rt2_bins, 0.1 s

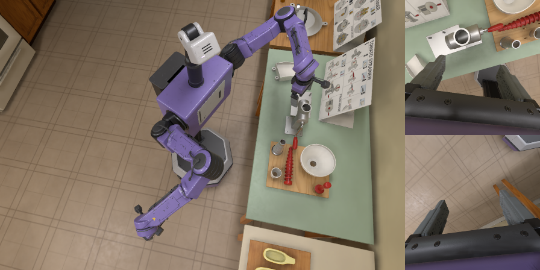R 247 -568 168, 0 0 -100, 0 100 0, 94. L 435 265 358, 19 10 -98, -5 -99 -11, 94. Base. Camera 486 -447 1378, -27 27 -93, 79 61 -5

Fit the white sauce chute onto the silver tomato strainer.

0 128 128 128 128 128 128 0 127 130 119 133 129 106 0 128 128 128
